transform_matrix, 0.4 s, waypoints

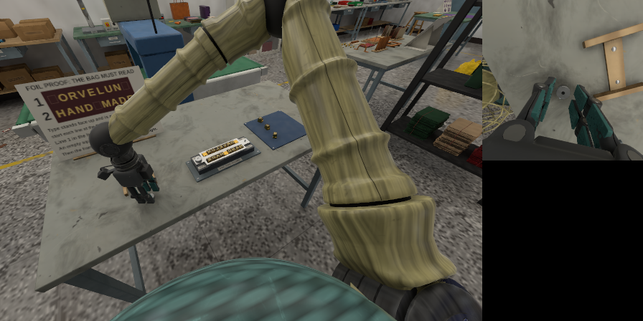R 556 141 34, 0 0 -100, 93 -36 1, 36. Base. Camera 125 -29 542, 65 -25 -72, -36 -93 0
matrix: 0.364 0.931 0.005 0.556 0.931 -0.364 -0.003 0.141 -0.001 0.006 -1.000 0.034; gripper: 0.036
base: 0.000 0.000 0.000

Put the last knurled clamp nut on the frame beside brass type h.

matrix: 0.364 0.932 0.005 0.556 0.932 -0.364 -0.002 0.142 0.000 0.006 -1.000 0.025
base: 0.000 0.000 -0.001
